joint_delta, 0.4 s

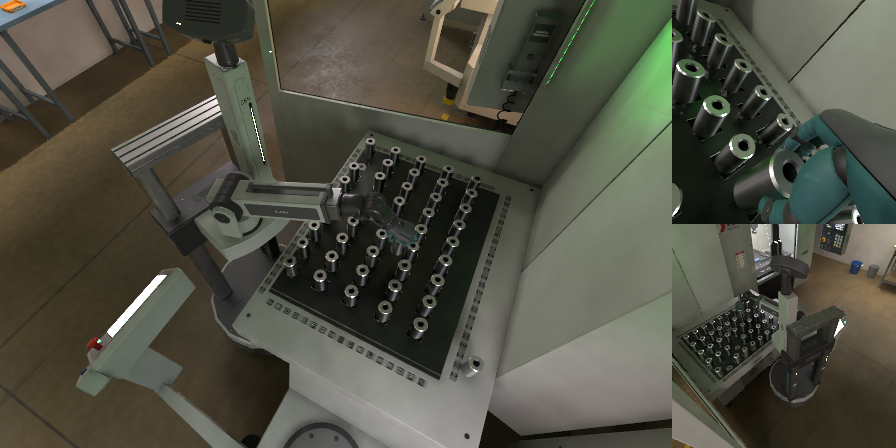R joints -31 101 17 4 -64 -7, 545 336 176, 0 0 -100, 79 62 0, 40, tips 16 17 122, 24 73 123, 5 72 123, -8 29 64, -17 31 57. Torso joints 623. Base. Camera 831 -275 1216, -40 40 -83, 71 70 0

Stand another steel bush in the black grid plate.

R388503497459500574485t504535488i497481496m500485495r500500499l501500501 B500500500
